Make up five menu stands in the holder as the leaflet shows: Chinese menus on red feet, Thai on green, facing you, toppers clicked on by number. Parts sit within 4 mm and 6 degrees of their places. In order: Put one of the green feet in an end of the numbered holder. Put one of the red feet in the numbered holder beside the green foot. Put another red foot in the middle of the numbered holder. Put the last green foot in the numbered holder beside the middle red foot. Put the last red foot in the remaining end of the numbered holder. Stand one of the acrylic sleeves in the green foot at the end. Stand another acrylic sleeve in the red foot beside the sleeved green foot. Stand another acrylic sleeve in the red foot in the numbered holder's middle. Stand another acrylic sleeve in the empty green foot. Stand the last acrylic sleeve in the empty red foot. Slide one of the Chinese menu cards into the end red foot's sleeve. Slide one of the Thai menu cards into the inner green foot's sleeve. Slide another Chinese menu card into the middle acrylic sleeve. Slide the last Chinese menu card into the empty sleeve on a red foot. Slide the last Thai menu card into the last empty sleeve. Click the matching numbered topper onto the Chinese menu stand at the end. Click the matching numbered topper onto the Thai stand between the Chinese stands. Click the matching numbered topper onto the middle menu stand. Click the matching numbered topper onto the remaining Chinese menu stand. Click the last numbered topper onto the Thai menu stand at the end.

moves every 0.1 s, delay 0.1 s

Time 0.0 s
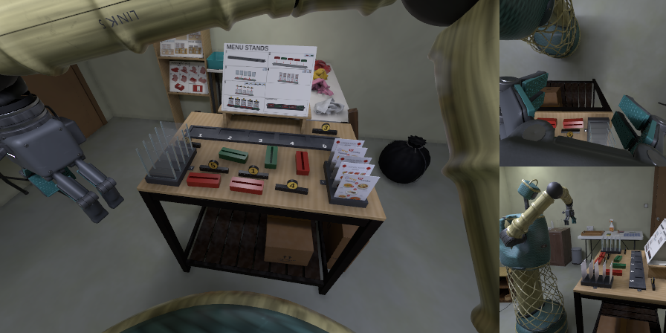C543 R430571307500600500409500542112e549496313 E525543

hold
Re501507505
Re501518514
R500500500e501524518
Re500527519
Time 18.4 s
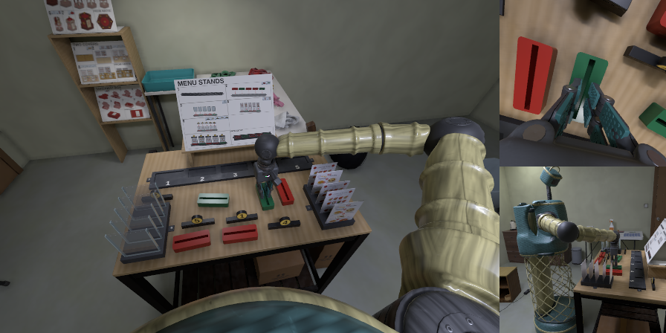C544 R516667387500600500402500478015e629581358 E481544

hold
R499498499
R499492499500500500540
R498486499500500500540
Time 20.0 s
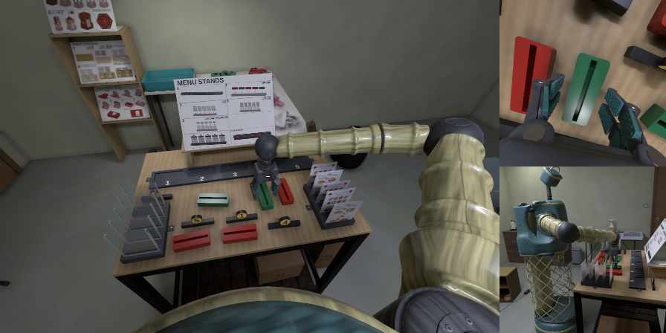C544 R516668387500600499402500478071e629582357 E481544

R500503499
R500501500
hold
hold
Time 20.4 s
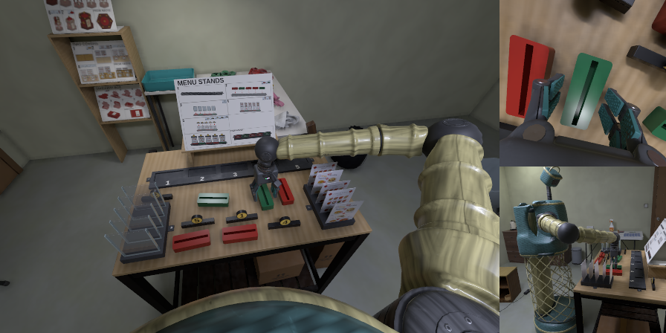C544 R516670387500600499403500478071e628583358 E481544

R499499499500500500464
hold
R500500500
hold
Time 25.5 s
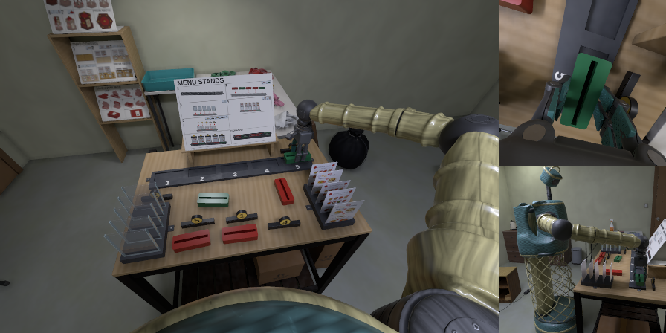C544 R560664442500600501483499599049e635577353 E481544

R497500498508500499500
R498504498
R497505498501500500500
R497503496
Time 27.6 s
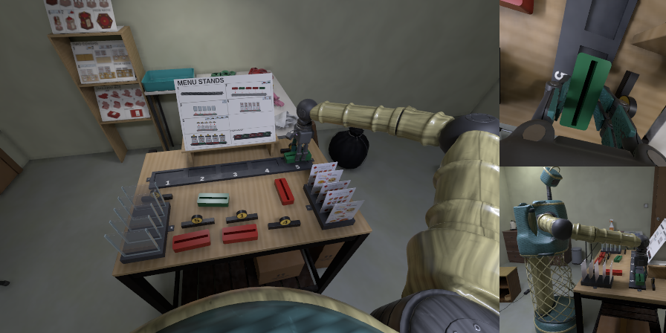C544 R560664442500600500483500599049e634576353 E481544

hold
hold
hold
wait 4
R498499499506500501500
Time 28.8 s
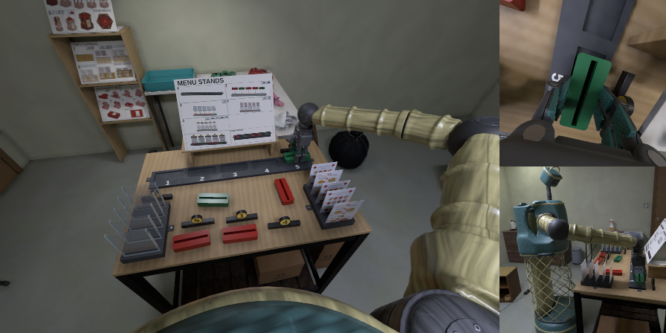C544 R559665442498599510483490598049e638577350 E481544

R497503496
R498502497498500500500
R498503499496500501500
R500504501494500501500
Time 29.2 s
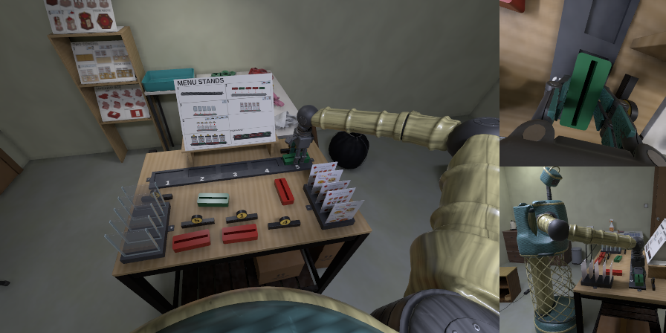C544 R558666441497600509483491598049e638577350 E481544

R501505503493500502500
R501505502495500502500
hold
R501504500
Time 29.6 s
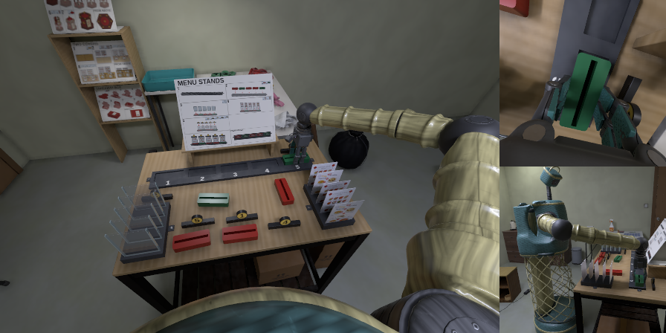C544 R558667441497600500484499599049e635577353 E481544

hold
R501502500
R501497500
R501492500
R502489500500500498500
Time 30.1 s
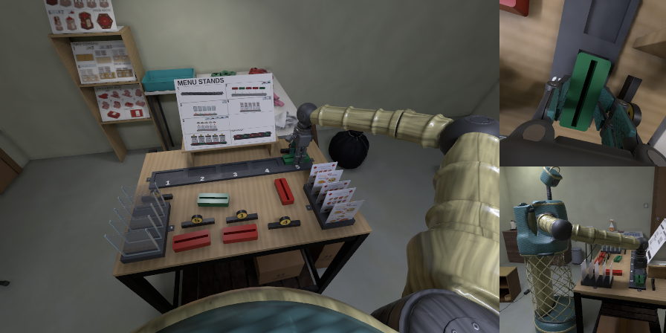C544 R559667441496600500484499599049e635577352 E481544

R503490501500500496500
R502494501500500497500
Re501517499
Re502518499
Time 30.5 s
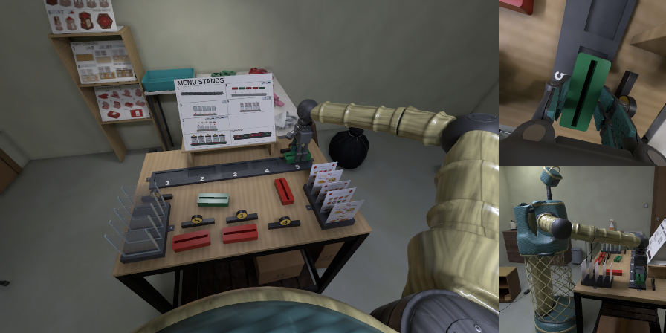C544 R560663442499600501484499599049e635576353 E481544

Re502519498
Re502519498
Re502519498
hold
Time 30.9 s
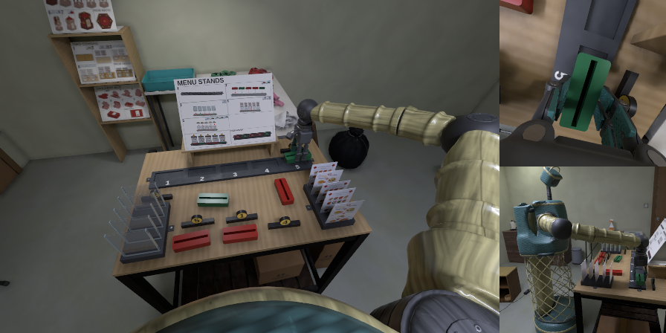C544 R560664442499600500484499599049e635576353 E481544

hold
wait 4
R498499499505499502500
R497499499509499505500
R498502498507499504500
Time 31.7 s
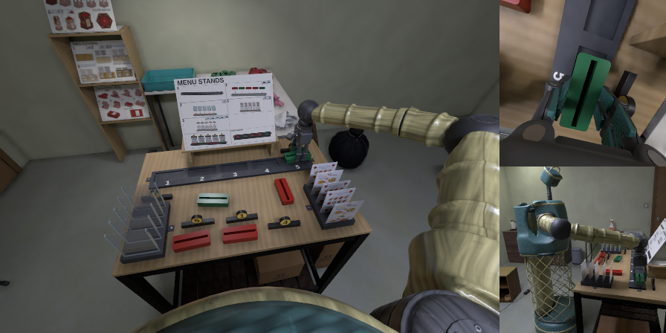C544 R559664442497600505483494598049e636576351 E481544

R499505498
R497505497
R496503496
R497502497499500500500
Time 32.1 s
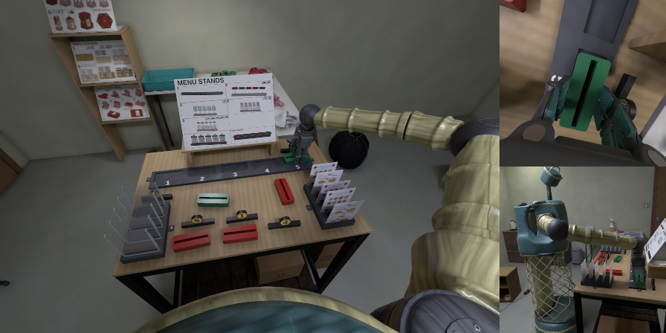C544 R559666441495599509483490598049e639577349 E481544

R499502499496501501500
R500504502493500501500
R501505502493499501500
R501505502496500502500
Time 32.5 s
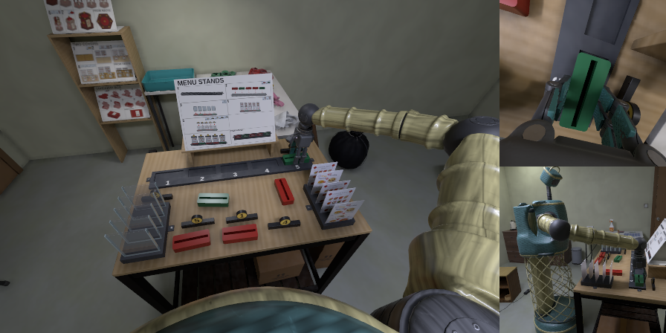C544 R558667441494600502483497599049e637577351 E481544

hold
hold
hold
R500497499
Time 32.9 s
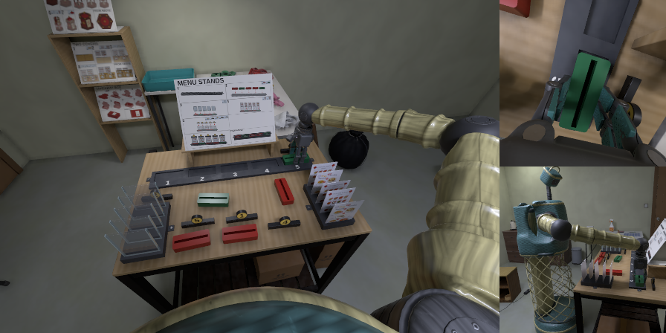C544 R558667442493600500483499599049e635577352 E481544

R501491499500500500500
R502489500500500496500
R502490501500500493500
R501494501500500494500
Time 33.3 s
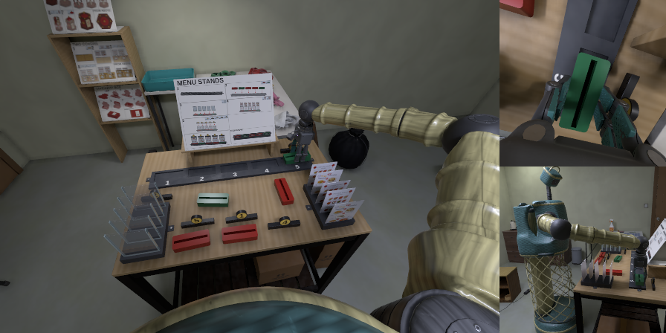C544 R559665441495600500483499599049e635576352 E481544

hold
hold
hold
hold
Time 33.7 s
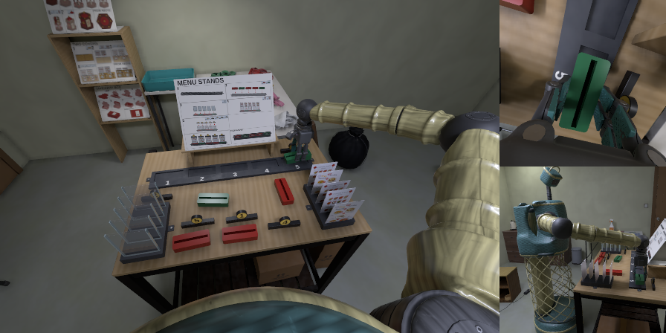C544 R560664442500600500483500599049e634575353 E481544

hold
hold
hold
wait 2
R499498499503500503500
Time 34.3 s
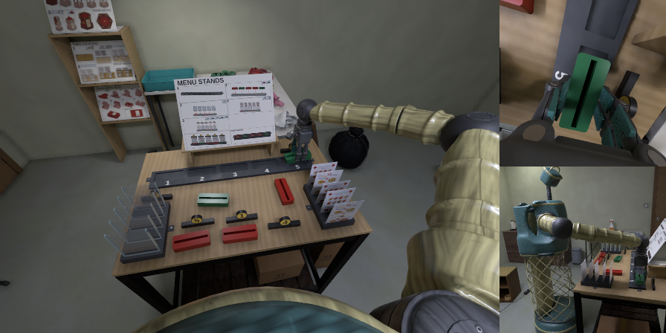C544 R560664442500600500483500599049e634575353 E481544

R498497499505500506500
R499499499506500507500
R498502499506499506500
R499505499
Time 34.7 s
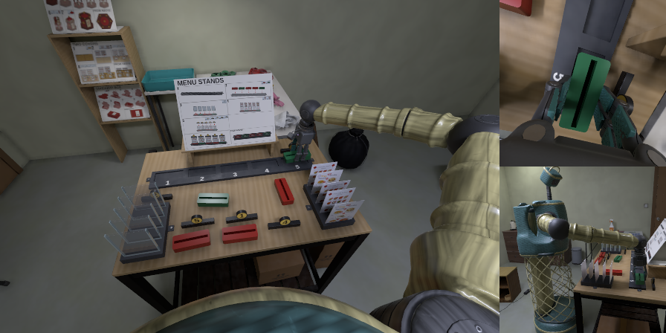C544 R559663442493600506483493598049e638576350 E481544

R498505498502500501500
R497504497
R497503496
R498502497498500501500
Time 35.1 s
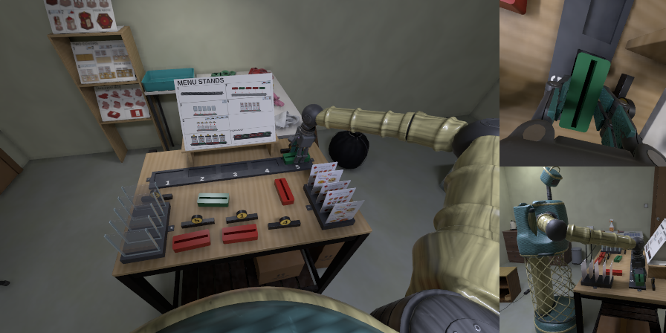C544 R559665441491599510483489598049e640577348 E481544

R499503499496500501500
R500504502494500501500
R501505502493500502500
R501505502495500502500
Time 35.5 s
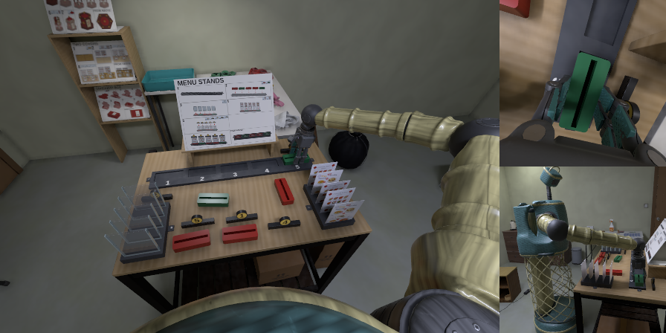C544 R558667441490599504484494598049e638577350 E481544

hold
hold
hold
R500498499
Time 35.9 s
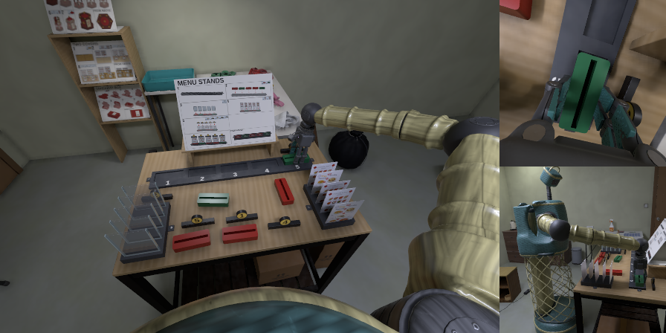C544 R559667442489599500484499599049e637578351 E481544

R500492499500500500500
R502489500500500494500
R502490501501500488500e491496508
R500494501501499491500e492499507
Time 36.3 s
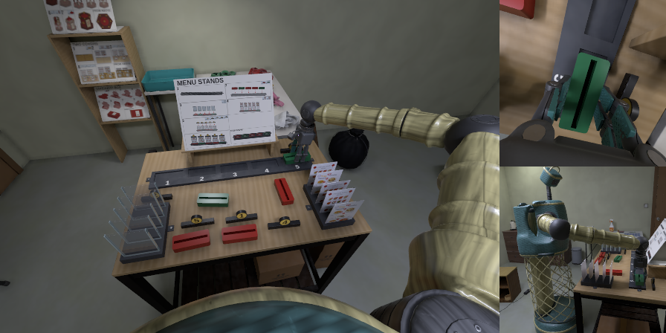C544 R559664442494600500484499599049e636576351 E481544

Re496497503
R500498500500500499500
hold
R499499500
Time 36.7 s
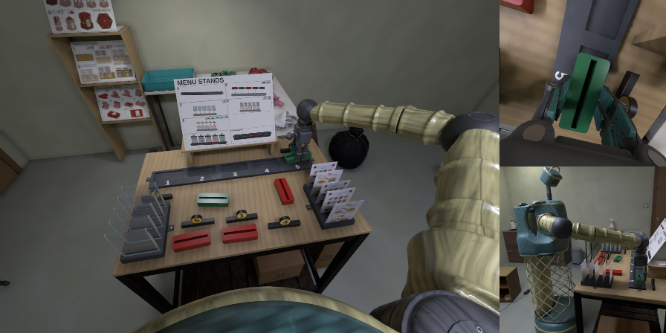C544 R560664442500600500483500599049e634575353 E481544

hold
hold
hold
hold
hold
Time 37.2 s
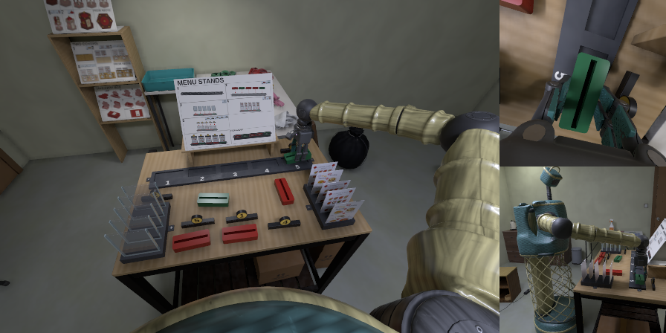C544 R560664442500600500483500599049e634575353 E481544

R499497499502500504500
R499496499505500507500
R500498499506500509500
R499502499505500508500
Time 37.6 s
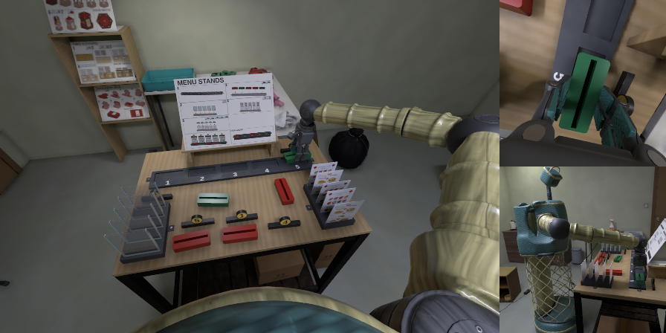C544 R559663442493600505483494598049e637575351 E481544

R499505499503500505500
R499506498502500502500
R497504497
R496502495
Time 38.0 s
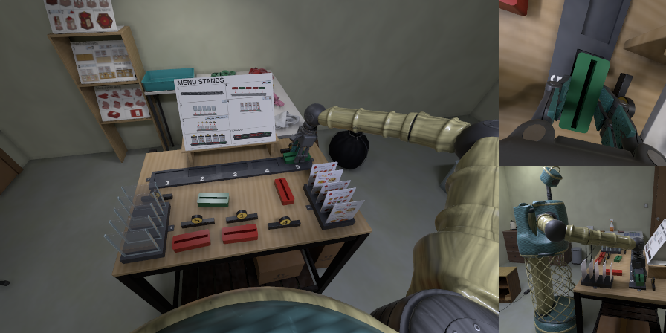C544 R559665441487599509484489598049e641577347 E481544

R497502497498500500500
R499503499496500501500
R501505502494500501500
R502506503493500501500
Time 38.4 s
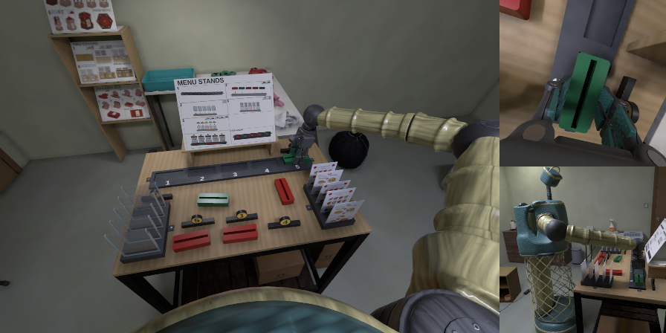C544 R558666441486599505484493598049e640577348 E481544

R501507502496500501500
hold
hold
R500497499
